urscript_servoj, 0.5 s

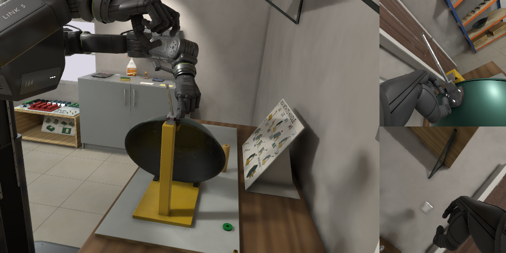R joints 73 60 -42 114 40 -69 45, 601 -283 508, 64 0 -77, 77 0 64, 10, tips 14 23 90, 14 56 92, 5 36 62, -9 34 55, -18 33 50. L joints 93 6 -90 58 107 -54 -22, 608 -102 301, 2 -5 -100, -34 94 -5, 1, tips 15 -28 91, 16 -47 92, 6 -36 57, -8 -35 50, -18 -34 46. Torso joints 787. Base. Camera 728 -833 538, -12 94 -33, 98 15 8
servoj([1.2756, 1.0392, -0.7254, 1.9852, 0.6985, -1.1995, 0.7810]) # right
rq_move(223) # right
set_thumb([0.014, 0.023, 0.090]) # right
set_index([0.014, 0.056, 0.092]) # right
set_middle([0.005, 0.036, 0.062]) # right
set_ring([-0.009, 0.034, 0.055]) # right
set_little([-0.018, 0.033, 0.050]) # right
servoj([1.6275, 0.1080, -1.5740, 1.0165, 1.8591, -0.9436, -0.3855]) # left
rq_move(251) # left
set_thumb([0.015, -0.028, 0.091]) # left
set_index([0.016, -0.047, 0.092]) # left
set_middle([0.006, -0.036, 0.057]) # left
set_ring([-0.008, -0.035, 0.050]) # left
set_little([-0.018, -0.034, 0.046]) # left
set_torso([0.787])
set_base([0.000, 0.000, 0.0000])

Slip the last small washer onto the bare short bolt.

set_middle([0.005, 0.036, 0.061]) # right
set_little([-0.018, 0.033, 0.049]) # right
rq_move(235) # left
set_thumb([0.015, -0.025, 0.091]) # left
set_index([0.015, -0.053, 0.092]) # left
set_middle([0.006, -0.036, 0.061]) # left
set_ring([-0.008, -0.033, 0.053]) # left
set_little([-0.018, -0.034, 0.047]) # left
